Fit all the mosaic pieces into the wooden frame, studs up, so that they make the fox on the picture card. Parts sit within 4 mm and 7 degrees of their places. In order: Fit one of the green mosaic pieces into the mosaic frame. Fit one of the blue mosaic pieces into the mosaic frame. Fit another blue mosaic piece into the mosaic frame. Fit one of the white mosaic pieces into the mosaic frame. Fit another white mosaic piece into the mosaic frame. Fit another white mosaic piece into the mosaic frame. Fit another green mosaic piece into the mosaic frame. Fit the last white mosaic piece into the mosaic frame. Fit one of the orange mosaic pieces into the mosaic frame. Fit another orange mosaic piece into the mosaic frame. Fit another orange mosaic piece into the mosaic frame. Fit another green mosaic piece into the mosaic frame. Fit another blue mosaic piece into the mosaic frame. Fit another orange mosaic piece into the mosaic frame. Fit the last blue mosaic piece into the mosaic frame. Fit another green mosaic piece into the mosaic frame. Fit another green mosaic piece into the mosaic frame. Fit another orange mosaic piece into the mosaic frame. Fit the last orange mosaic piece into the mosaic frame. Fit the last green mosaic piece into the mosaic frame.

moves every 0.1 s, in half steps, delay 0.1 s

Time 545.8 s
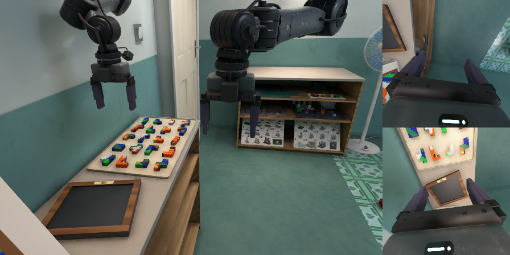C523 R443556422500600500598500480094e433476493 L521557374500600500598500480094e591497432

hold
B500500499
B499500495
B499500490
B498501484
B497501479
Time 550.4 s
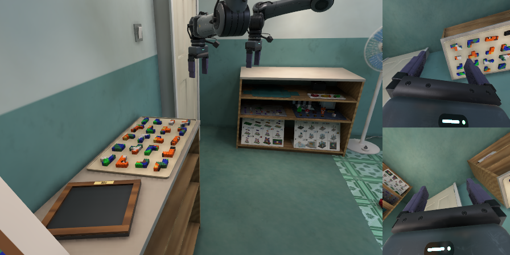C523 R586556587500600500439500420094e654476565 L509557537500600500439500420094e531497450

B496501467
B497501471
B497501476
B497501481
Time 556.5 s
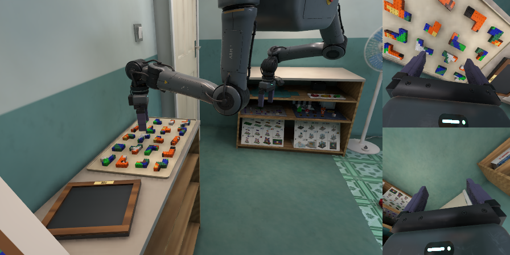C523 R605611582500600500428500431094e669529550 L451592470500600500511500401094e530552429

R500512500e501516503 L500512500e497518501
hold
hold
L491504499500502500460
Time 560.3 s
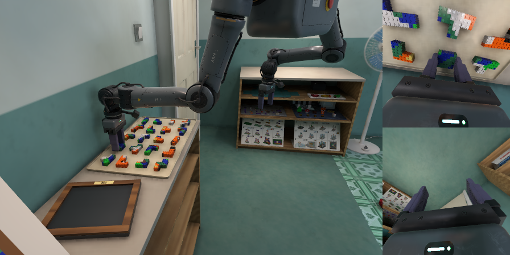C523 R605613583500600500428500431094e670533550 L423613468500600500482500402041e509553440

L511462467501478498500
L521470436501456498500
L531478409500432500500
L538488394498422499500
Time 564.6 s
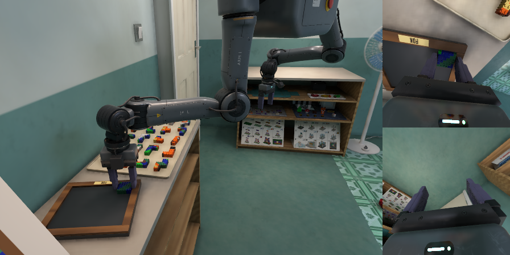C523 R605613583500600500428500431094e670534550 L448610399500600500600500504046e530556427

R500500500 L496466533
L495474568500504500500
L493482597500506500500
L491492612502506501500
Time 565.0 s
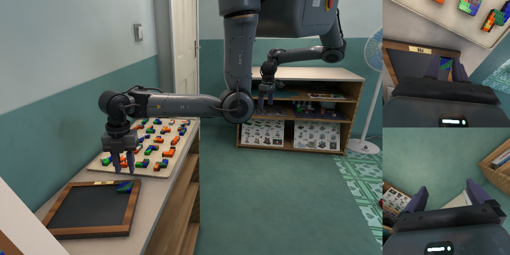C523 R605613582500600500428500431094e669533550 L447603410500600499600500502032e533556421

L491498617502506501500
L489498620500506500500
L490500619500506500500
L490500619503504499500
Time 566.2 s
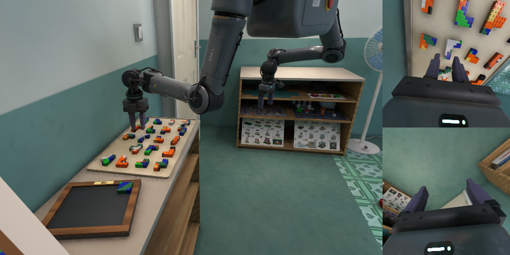C523 R605613583500600500428500431094e669533550 L441602490500600499599500489032e511554436

L490498619502506501500
L490498619500506500500
L490500619500506500500
L492504615502506501500
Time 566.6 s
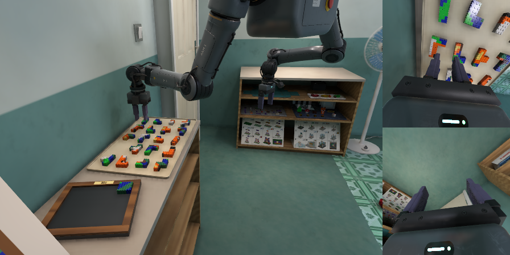C523 R605613583500600500428500431094e669533550 L439602516501600499599499485032e504549456

L494508605502506501500
L493514578
L496520552502502501500
L499522525
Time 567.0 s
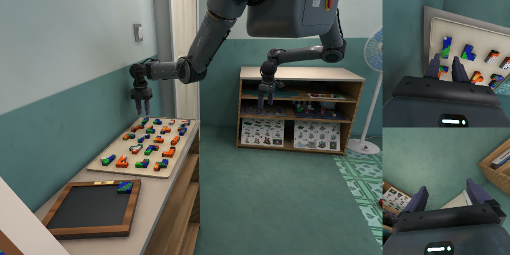C523 R605613583500600500428500431094e669533550 L437605537500600500598500482032e500538476

L500520507
L499514502
L500510500
hold
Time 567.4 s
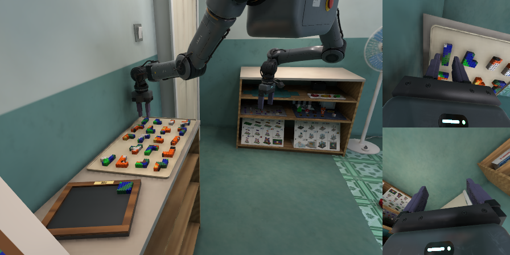C523 R605613583500600500428500431094e669533550 L437608539500600500598500481032e499535480

hold
L498500499
hold
hold
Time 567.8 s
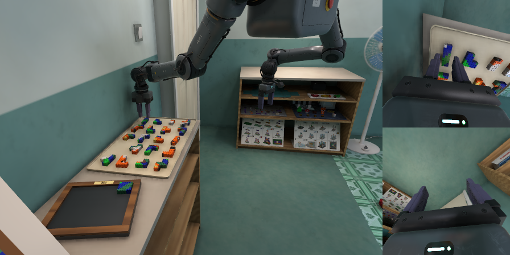C523 R605613583500600500428500431094e669533550 L437609539500600500598500481032e499535480

L501510498500498500500
L503518499500494500500
L503522499
L502522501500498500500
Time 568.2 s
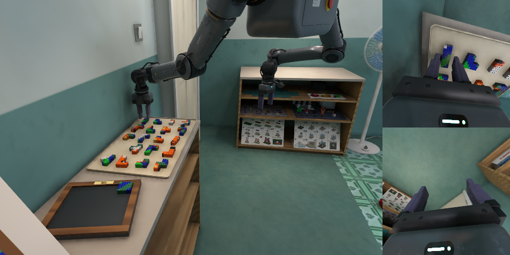C523 R605613583500600500428500431094e669533550 L437611539500600500599500484032e499535480

L500516500
L500508500
hold
hold
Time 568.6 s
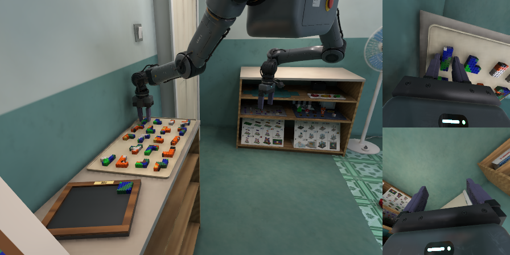C523 R605613583500600500428500431094e669533550 L438615539500600500599500484032e499534481

L500500500500500500477
hold
hold
hold
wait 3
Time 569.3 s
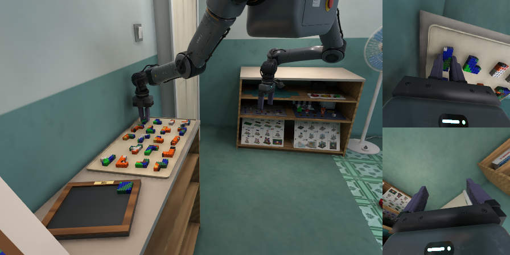C523 R605613583500600500428500431094e669533550 L438615539500600500599500484020e499534481

hold
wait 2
L500482500
L499464497
L496462483500508500500
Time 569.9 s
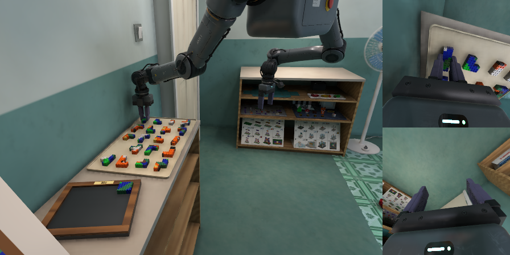C523 R605613583500600500428500431094e669533550 L437612539500600500599500484020e499534481

L493468465498518499500
L487478430498538499500
L480488400500558500500
L477498382500568500500
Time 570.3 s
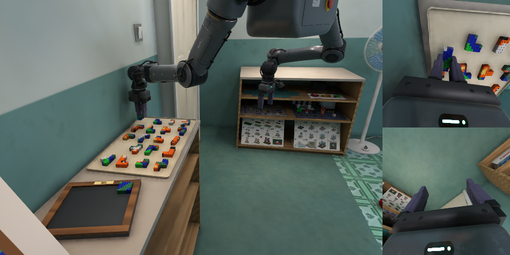C523 R605613583500600500428500431094e669533550 L435605528500600500593500463020e500541472

L476500376500572500500
L476500376498572499500
L476502376498570499500
L476502376500570500500
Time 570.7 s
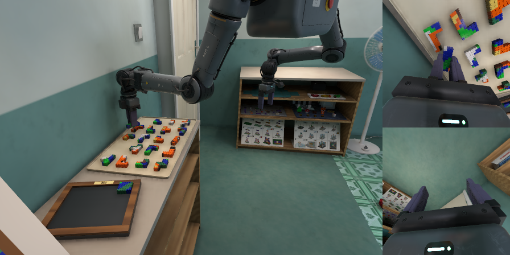C523 R605613583500600500428500431094e670533550 L430605501500600500559500419020e504550453

L475500378500572500500
L475500378498572499500
L475500378498570499500
L476500376500570500500
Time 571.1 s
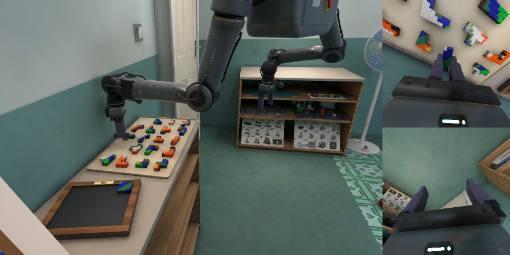C523 R605613583500600500428500431094e670533550 L424605473500600500508500400020e509553442

L476500376500572500500
L475502378499572502500
L475500378499570502500
L476500376498570499500
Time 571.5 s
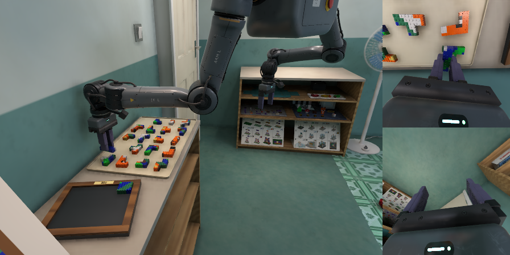C523 R605613583500600500428500431094e670533550 L419605445500600500454500411020e509553438

L477500379498572499500
L475498378500572500500
L475498378500570500500e449478449
L476500384499568502500e449472438
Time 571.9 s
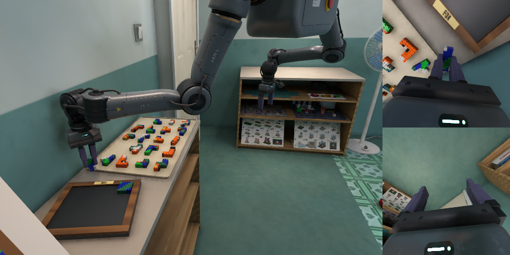C523 R605613583500600500428500431094e670533550 L413605418500600500414500449020e501551431

L480500393499564502500
L485500418500552500500
L491502447500536500500
L494502475500518500500
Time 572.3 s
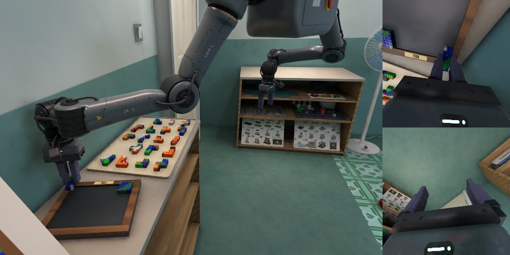C523 R605613582500600500428500431094e670533550 L409605397500600500400500491020e491545417

L498502492500506500500
hold
hold
L500500500
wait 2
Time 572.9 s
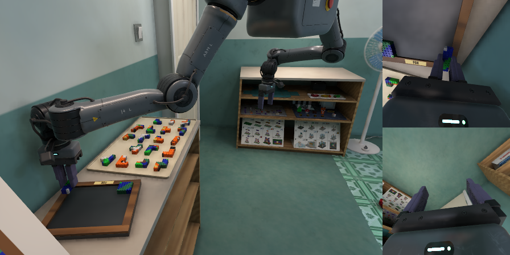C523 R605613583500600500428500431094e669533550 L409606395500600500400500496020e490543414

L501508498
L502514497
L502516497
L501514498
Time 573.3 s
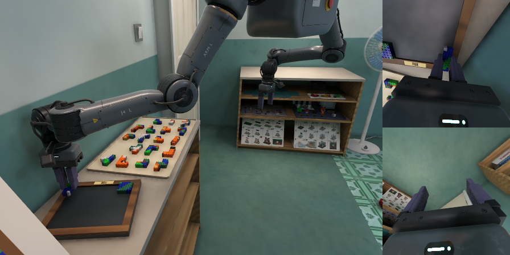C523 R605613583500600500428500431094e669533550 L409608394500600500400500496020e490543413

L500514500
L499514502
L497512501
L497510501
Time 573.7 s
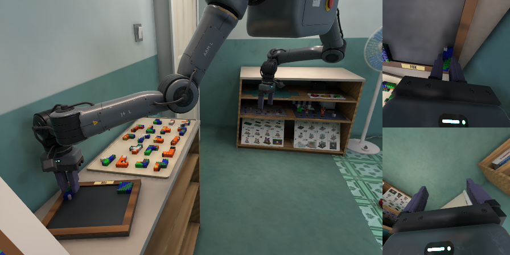C523 R605613583500600500428500431094e669533550 L409611394500600500400500496020e491543411

L499506502
L499504502
hold
hold
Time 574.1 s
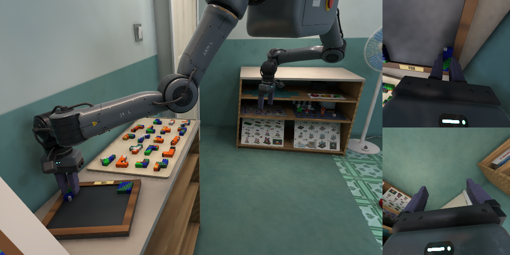C523 R605613583500600500428500431094e669533550 L409612394500600500400500496020e490542411

L500500500500500500510
L500500500500500500505
hold
hold
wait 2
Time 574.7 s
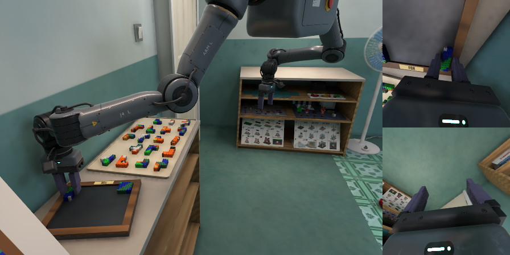C523 R605613583500600500428500431094e669533550 L409612394500600500400500496026e490542411

hold
hold
L499482502
L501466503500498500528
L505468515500490500500
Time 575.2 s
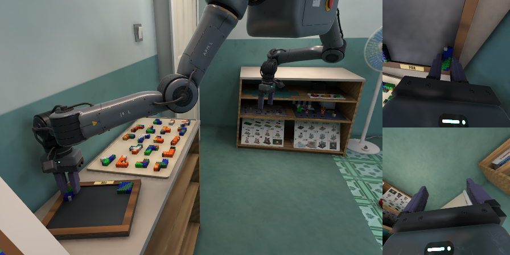C523 R605613583500600500428500431094e669533550 L409611394500600500400500496025e490543411

L511478535500478500500
L523490569500456500500
L533498598500432500500
L537502615501420498500
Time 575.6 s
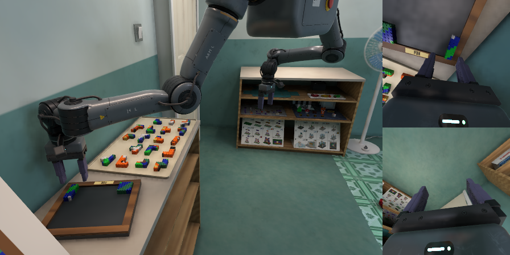C523 R605613582500600500428500431094e669533550 L411605402499600500403499477053e494547421

L539502619501416498500
L539500619500416500500
L539500619500416500500
L539502619500416500500
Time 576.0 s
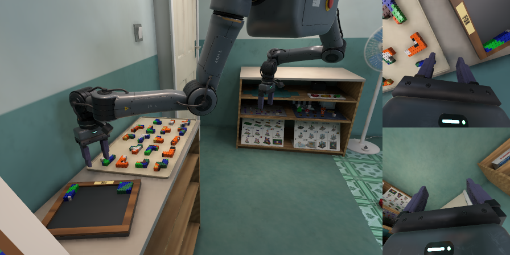C523 R605613583500600500428500431094e669533550 L420605429500600500436500423053e508553435

L539500619500416500500
L539500619501416498500
L539500619503416499500
L539500619502418501500
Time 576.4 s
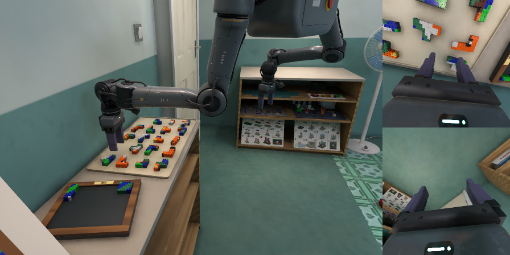C523 R605613583500600500428500431094e669533550 L429605455500600499496499400053e517555438

L539502619500418500500
L537502618500416500500
L536500619502416501500
L538498620503418499500
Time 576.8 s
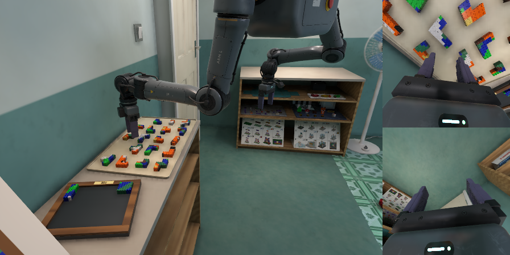C523 R605613583500600500428500431094e669533550 L438605482500600499557500418053e517555439

L539498619501424498500
L539500619500440500500
L537500618500458500500
L538502613502476501500
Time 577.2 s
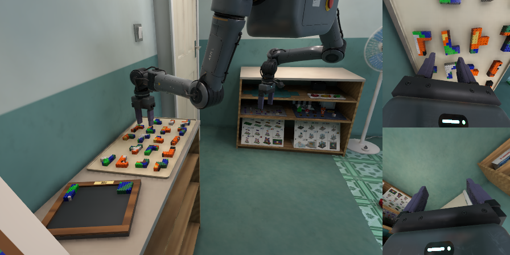C523 R605613583500600500428500431094e669533550 L446605509500600499592500461053e511553449

L534504604
L526508580
L518510554
L509510527
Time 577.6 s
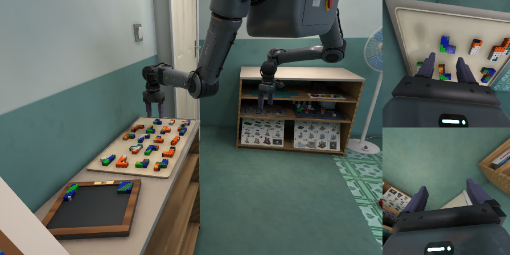C523 R605613583500600500428500431094e669533550 L454606531500600500596500472053e510548463

L502510508
L500508500
L500504500
hold
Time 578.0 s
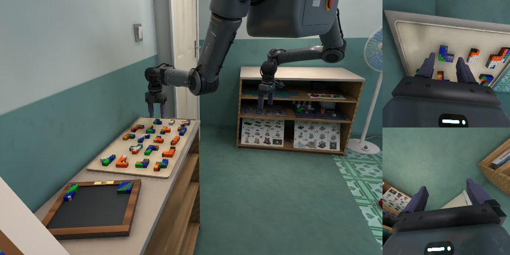C523 R605613583500600500428500431094e669533550 L455608535500600500596500471053e510547466

L500502500
hold
hold
L500508500500498500500
L500518500
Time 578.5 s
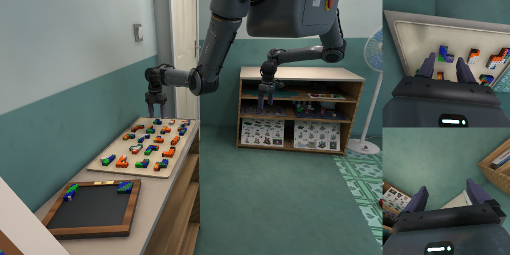C523 R605613583500600500428500431094e669533550 L455609535500600500596500471053e510547466

L502522501500498500500
L502522501
L500516500
L500508500
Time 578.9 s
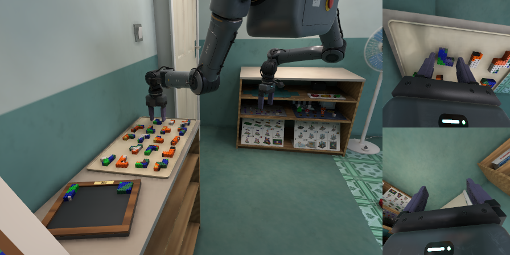C523 R605613583500600500428500431094e669533550 L455613535500600500596500473053e511547468

hold
hold
L500500500500500500477
hold
hold
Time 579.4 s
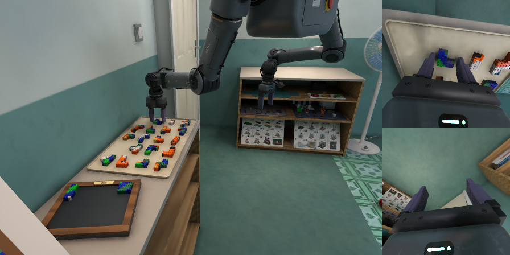C523 R605613583500600500428500431094e669533550 L455615535500600500596500473053e511547468

hold
hold
hold
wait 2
L500480500
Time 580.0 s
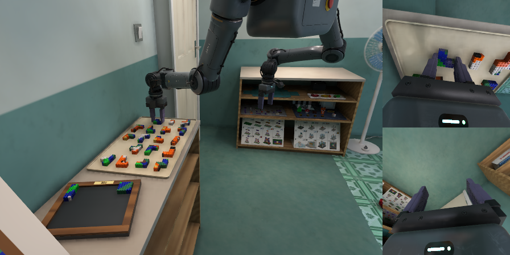C523 R605613583500600500428500431094e669533550 L455615535500600500596500473041e511547468

L499460497
L495458485498502499500
L489462465498508499500
L480470433501518498500
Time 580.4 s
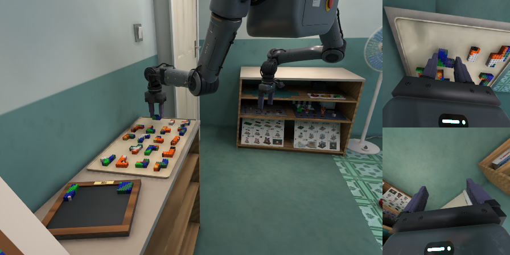C523 R605613583500600500428500431094e669533550 L454607533500600500596500471041e510547465

L474480406501524498500
L470488389500528500500
L467492383500530500500
L467496383498530499500
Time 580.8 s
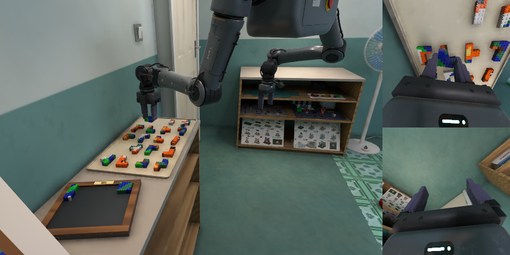C523 R605613583500600500428500431094e669533550 L448602511500600501588500453041e511552451

L467500383497530501500
L466502384499530502500
L467502383500530500500e528508470
L467500383498530499500e524506480
